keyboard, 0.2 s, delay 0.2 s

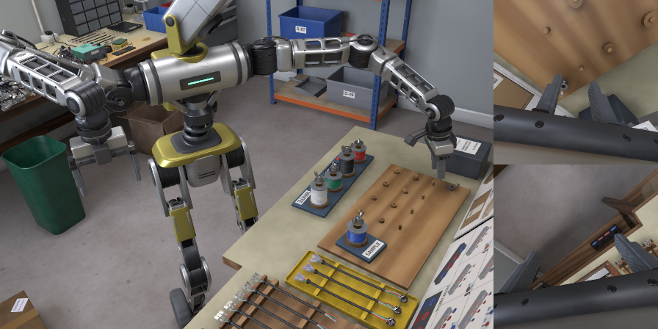R -347 577 806, 0 100 0, 92 0 40, 110. L 514 796 1080, 16 99 0, 5 0 100, 40. Base. Camera 868, -4 56 83, 100 7 0

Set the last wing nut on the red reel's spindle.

L> d8 f4 s4
